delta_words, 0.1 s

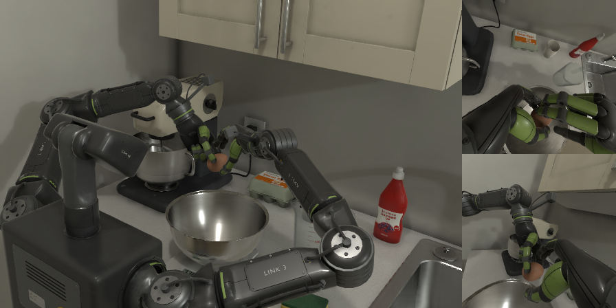R 3 498 1174, -47 81 36, -13 -47 87, 70, tips 15 4 124, 24 89 126, 6 88 125, -10 40 66, -21 39 60. L -10 521 1189, 43 54 -72, -34 -64 -68, 36, tips 15 -19 124, 23 -69 125, 6 -70 125, -10 -43 55, -22 -42 51. Camera 776, 2 38 92, 100 -5 0

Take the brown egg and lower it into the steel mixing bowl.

R left 9 down 14 away 7 tipaway 0 close 8t500504500i500496500m500495500r500500500l501500499 L right 0 close 15t501491498i499504499m500504498r500500500l501501501
